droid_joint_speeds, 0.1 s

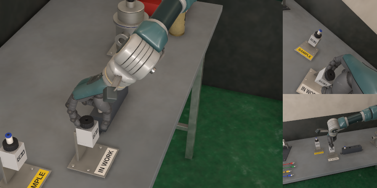R joints 99 16 -107 88 -120 73 -89, 627 39 135, 0 0 -100, 98 -18 0, 49, tips 15 17 124, 24 78 125, 7 83 126, -10 40 66, -21 39 59. Torso joints 700. Base. Camera 415 776 836, 10 -77 -63, -99 -14 1

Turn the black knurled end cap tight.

[0.05, 0.26, -0.04, 0.41, -0.07, 0.06, 0.14, 0.63, 0.000, 0.000, 0.000, 0.000, 0.000, 0.000, -0.001, -0.013, -0.002, 0.000, 0.000, 0.000, 0.000, 0.000, 0.000, 0.000, 0.001, -0.001, -0.01]
